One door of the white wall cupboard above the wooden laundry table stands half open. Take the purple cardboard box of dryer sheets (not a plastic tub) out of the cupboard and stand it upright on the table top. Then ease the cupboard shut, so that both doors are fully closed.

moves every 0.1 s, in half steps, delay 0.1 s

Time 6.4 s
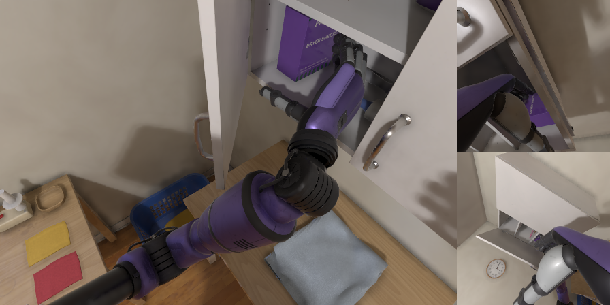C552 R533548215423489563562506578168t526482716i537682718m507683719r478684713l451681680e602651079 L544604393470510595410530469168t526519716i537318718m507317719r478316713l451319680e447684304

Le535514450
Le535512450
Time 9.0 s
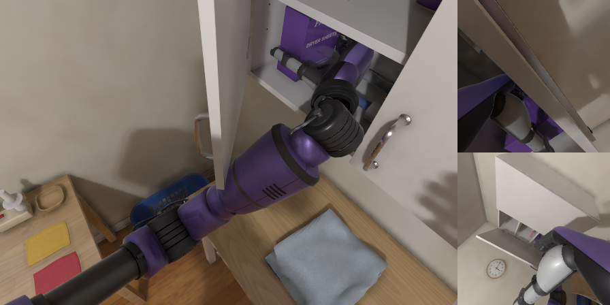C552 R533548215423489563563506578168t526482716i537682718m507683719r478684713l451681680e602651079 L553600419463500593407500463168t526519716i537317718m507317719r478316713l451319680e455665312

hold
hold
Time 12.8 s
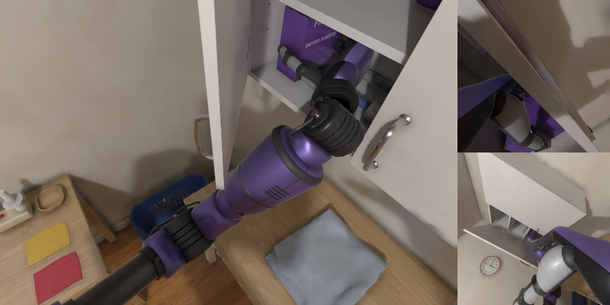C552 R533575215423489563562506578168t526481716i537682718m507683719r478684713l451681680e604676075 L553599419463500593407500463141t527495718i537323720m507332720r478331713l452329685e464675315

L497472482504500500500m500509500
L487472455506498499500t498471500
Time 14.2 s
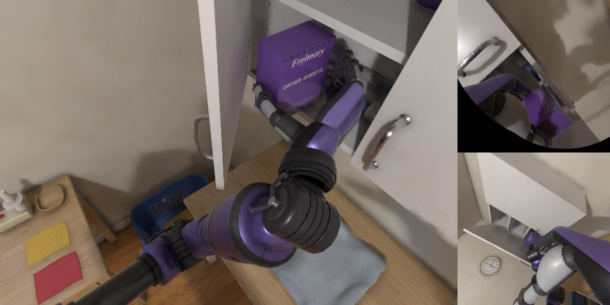C552 R533575215423489563562506578168t526482716i537682718m507683719r478684713l451681680e604676075 L532596373467496594406500467139t531494719i537325720m507332719r478331713l452330685e460686313

L473516437497498499500
L479522446497498499500
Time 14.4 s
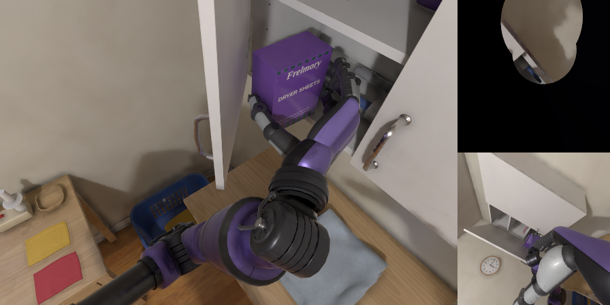C552 R533575215423489563562506578168t526481716i537682718m507683719r478684713l451681680e604676075 L529597365469497595405500469139t531494719i537325720m507332719r478331713l452330685e460689312

L483524455497498499500
L490514472t496472500i500511503
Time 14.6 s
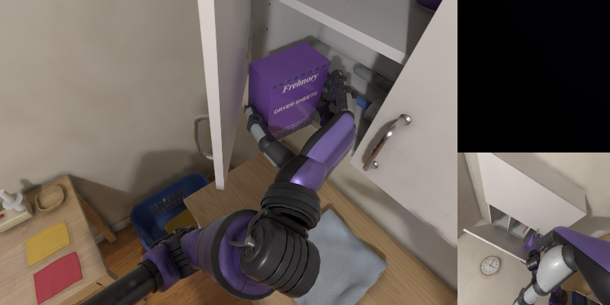C552 R533575215423489563562506578168t526481716i537682718m507683719r478684713l451681680e604676075 L527601360471497596404501471139t531494719i537325720m507332719r478331713l452330685e460692310

hold
hold
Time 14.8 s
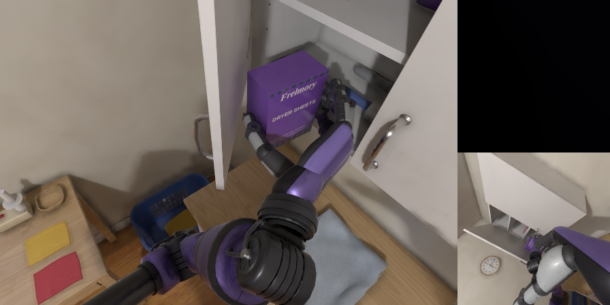C552 R533575215423489563562506578168t526481716i537682718m507683719r478684713l451681680e604676075 L526602357471497596404501471140t531494719i537323720m507332719r478331713l452330685e459694309

hold
L496518480500502500500
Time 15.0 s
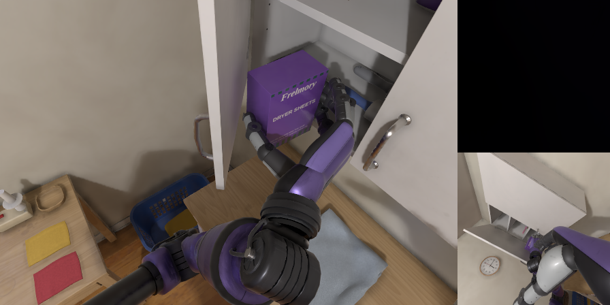C552 R534575215423489563563506578168t526481716i537682718m507683719r478684713l451681680e604676075 L527602358469498595405500469140t530494719i537323720m507332719r478331713l452330685e460694309

L493544459499508498500e477546488
L494566450498510501500
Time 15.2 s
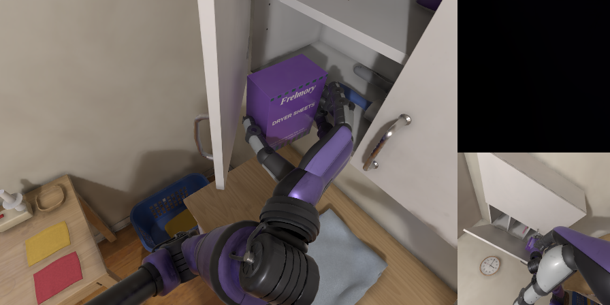C552 R533575215423489563562506578168t526481716i537682718m507683719r478684713l451681680e604676075 L526606355471499596404500471140t530494719i537323720m507332719r478331713l452330685e460695308

L491574454498508501500
L493584459498506501500
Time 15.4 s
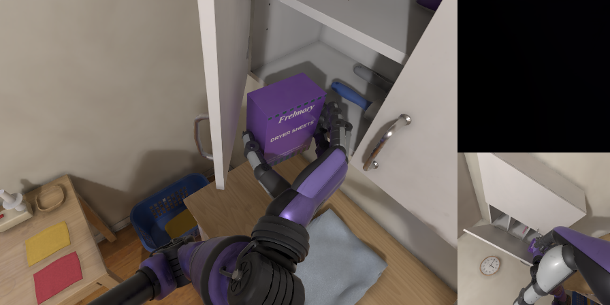C552 R533575215423489563562506578168t526481716i537682718m507683719r478684713l451681680e604676075 L526614350476499597403500476140t530494719i537323720m507332719r478331713l452330685e456701306

L496590465498504501500
L498596475498502501500
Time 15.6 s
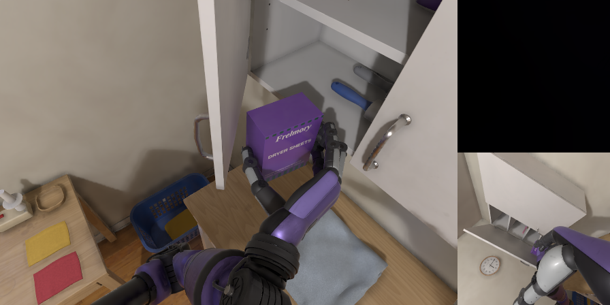C552 R534575215423489563562506578168t526481716i537682718m507683719r478684713l451681680e604676075 L526621347478500598402500478140t530494719i537323720m507332719r478331713l452330685e452709304

L500600485
L497602499e429562487
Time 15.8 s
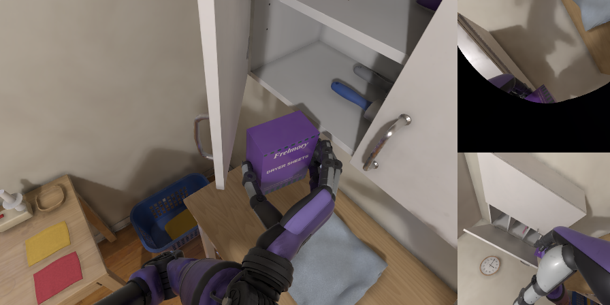C552 R533575215423489563562506578168t526481716i537682718m507683719r478684713l451681680e604676075 L526635344480500598402500480140t530494719i537323720m507333719r478331713l452330685e445717301

L495602509e423554494
L488600518
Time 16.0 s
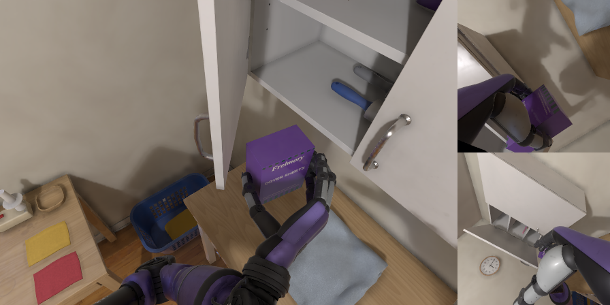C552 R534575215423489563562506578168t526481716i537682718m507683719r478684713l451681680e604675075 L526646345480500598402501480140t530494719i537323720m507332719r478331713l452330685e437724300

L485600522
L481598526501498502500
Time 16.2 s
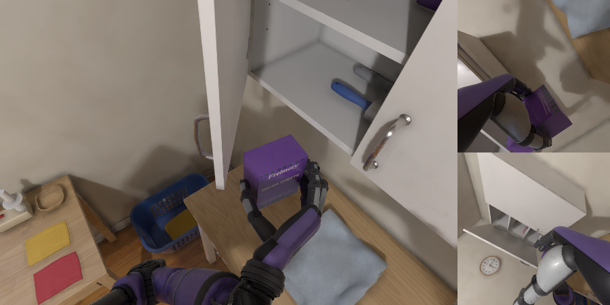C552 R533575215423489563562506578168t526481716i537682718m507683719r478684713l451681680e604675075 L525658347479500598402501479140t530494719i537323720m507333719r478331713l452330685e428730299

L480596528
L476594530e423524498
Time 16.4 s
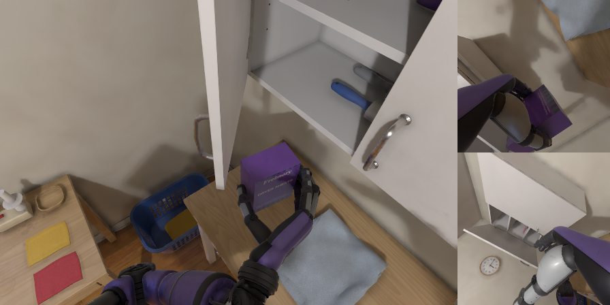C552 R533575215423489563562506578168t526481716i537682718m507683719r478684713l451681680e604675075 L524666349478500598402501478140t530494719i537323720m507332719r478331713l452330685e419735297

L473594529498500501500e426518499
L471594530e428516498
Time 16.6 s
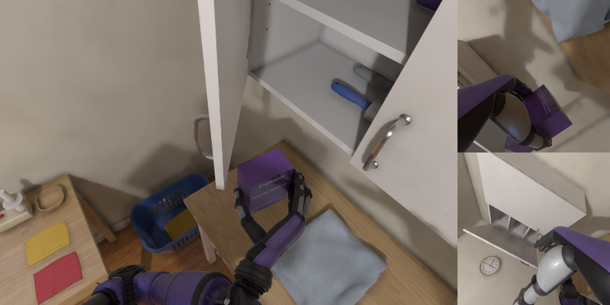C552 R534575215423489563562506578168t526481716i537682718m507683719r478684713l451681680e604675075 L521680354478500597403501478140t530494719i537323720m507333719r478331713l452330685e409738297

L473594529e431512497
L473594529e436510497
